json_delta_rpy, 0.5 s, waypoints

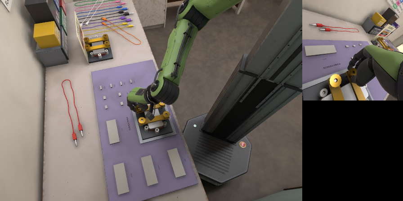R 276 -460 70, 0 2 -100, -16 -99 -2, 13, tips 5 32 123, 25 57 124, 3 64 125, -10 43 56. Base. Camera 574 -273 728, -47 -20 -86, -41 91 1

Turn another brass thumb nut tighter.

{"arm": {"position": {"x": -2.1, "y": -0.8, "z": 0.0}, "rotation": {"roll": -0.2, "pitch": 0.2, "yaw": -4.8}, "grip": 0.00, "thumb": {"thumb_x": 23.2, "thumb_y": 41.3, "thumb_z": -23.4}, "index": {"index_x": -4.5, "index_y": -14.6, "index_z": -6.2}, "middle": {"middle_x": 2.4, "middle_y": -21.0, "middle_z": -10.0}, "ring": {"ring_x": 0.0, "ring_y": -0.1, "ring_z": -0.5}}, "base": {"forward": -0.1, "left": 0.0, "turn_left": 0.0}}
